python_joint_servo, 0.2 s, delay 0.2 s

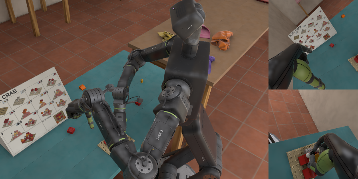R joints 55 13 -92 102 -115 54 163, 275 111 74, -1 -4 -100, -24 97 -4, 4, tips 18 33 107, 18 59 108, 7 45 63, -10 43 56, -22 42 51. L joints 58 82 -43 128 84 -70 20, 400 288 335, 0 0 -100, -90 44 0, 72, tips 15 12 123, 15 -105 124, 6 -44 74, -10 -40 66, -22 -40 59. Torso joints 476. Base. Camera 29 981 1164, 17 -74 -65, -97 -25 4
right.servo_j([0.967, 0.231, -1.602, 1.781, -2.000, 0.950, 2.844])
right.gripper.move(0.004)
right.move_thumb(0.018, 0.033, 0.107)
right.move_index(0.018, 0.059, 0.108)
right.move_middle(0.007, 0.045, 0.063)
right.move_ring(-0.010, 0.043, 0.056)
right.move_little(-0.022, 0.042, 0.051)
left.servo_j([1.005, 1.427, -0.742, 2.230, 1.468, -1.216, 0.341])
left.gripper.move(0.072)
left.move_thumb(0.015, 0.012, 0.123)
left.move_index(0.015, -0.105, 0.124)
left.move_middle(0.006, -0.044, 0.074)
left.move_ring(-0.010, -0.040, 0.066)
left.move_little(-0.022, -0.040, 0.059)
torso.move(0.476)
base.move(0.000, 0.000, 0.000)

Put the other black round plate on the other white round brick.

right.servo_j([0.954, 0.220, -1.594, 1.712, -1.905, 0.948, 2.775])
right.gripper.move(0.000)
right.move_thumb(0.018, 0.036, 0.104)
right.move_index(0.019, 0.054, 0.106)
left.gripper.move(0.071)
left.move_middle(0.006, -0.044, 0.075)
left.move_little(-0.021, -0.040, 0.059)
